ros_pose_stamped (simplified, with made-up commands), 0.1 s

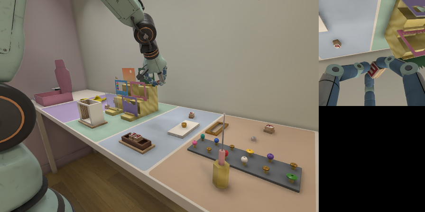R 503 63 196, 56 28 -78, 32 79 52, 18, tips 0 -12 143, 19 6 146, -18 4 145. Base. Camera -43 -415 301, 71 64 -29, 65 -76 -6
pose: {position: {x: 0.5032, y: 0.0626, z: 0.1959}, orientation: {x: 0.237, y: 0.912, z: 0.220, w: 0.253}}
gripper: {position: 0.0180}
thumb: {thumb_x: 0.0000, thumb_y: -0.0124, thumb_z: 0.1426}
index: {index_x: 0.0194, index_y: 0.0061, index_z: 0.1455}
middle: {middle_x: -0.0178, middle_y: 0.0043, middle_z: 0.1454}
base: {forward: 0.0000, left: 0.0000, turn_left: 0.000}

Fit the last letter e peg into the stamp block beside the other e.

pose: {position: {x: 0.4795, y: 0.0610, z: 0.1976}, orientation: {x: 0.378, y: 0.845, z: 0.326, w: 0.192}}
gripper: {position: 0.0031}
thumb: {thumb_x: 0.0000, thumb_y: -0.0121, thumb_z: 0.1419}
index: {index_x: 0.0055, index_y: 0.0034, index_z: 0.1392}
middle: {middle_x: -0.0039, middle_y: 0.0022, middle_z: 0.1394}
